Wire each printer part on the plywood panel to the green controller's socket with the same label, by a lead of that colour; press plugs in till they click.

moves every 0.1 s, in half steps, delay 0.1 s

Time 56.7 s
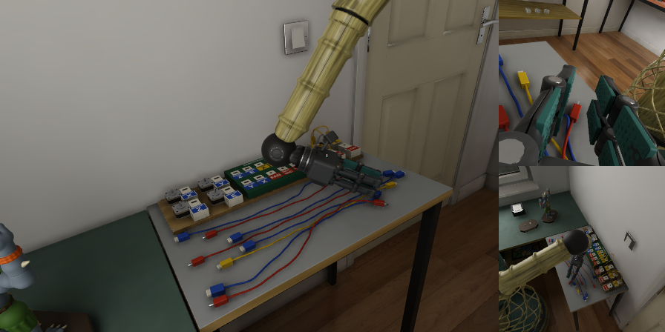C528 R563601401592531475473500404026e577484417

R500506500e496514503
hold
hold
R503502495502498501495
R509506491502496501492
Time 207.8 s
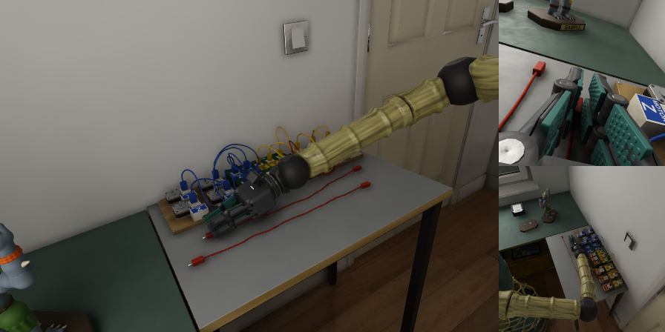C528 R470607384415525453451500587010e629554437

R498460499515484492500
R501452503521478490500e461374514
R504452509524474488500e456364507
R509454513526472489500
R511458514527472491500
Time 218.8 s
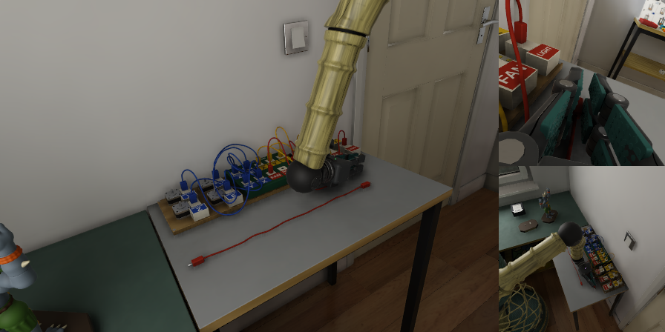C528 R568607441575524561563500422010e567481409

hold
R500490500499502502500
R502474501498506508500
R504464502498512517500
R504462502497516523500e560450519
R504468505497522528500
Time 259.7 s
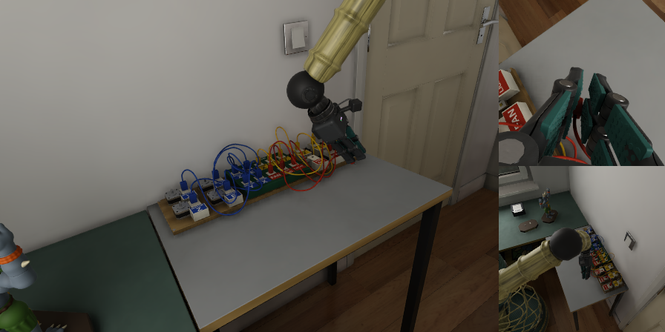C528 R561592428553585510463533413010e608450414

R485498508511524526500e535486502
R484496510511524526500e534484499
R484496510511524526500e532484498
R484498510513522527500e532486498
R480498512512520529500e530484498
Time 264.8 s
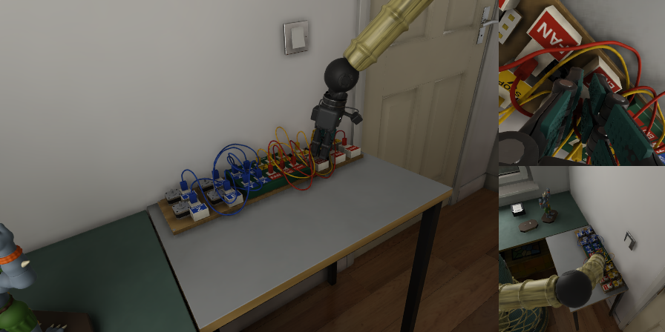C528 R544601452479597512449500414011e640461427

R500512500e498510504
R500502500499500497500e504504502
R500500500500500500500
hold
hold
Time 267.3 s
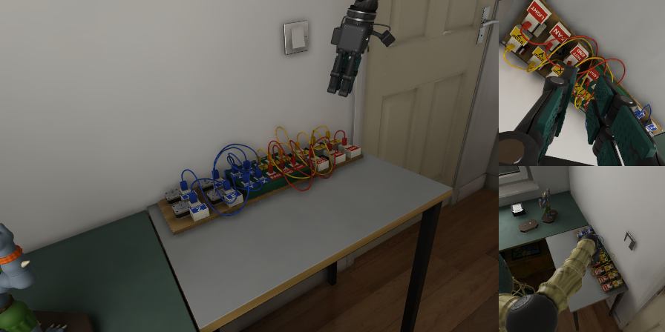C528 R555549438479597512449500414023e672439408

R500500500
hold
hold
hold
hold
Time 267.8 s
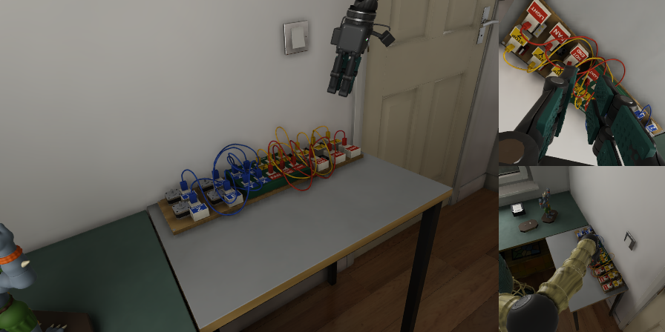C528 R555549438479597512449500414023e672439408

hold
hold
hold
hold
hold
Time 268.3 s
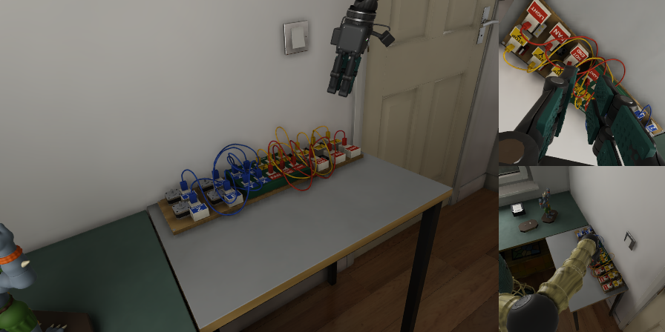C528 R555549438479597512449500414023e672439408

done
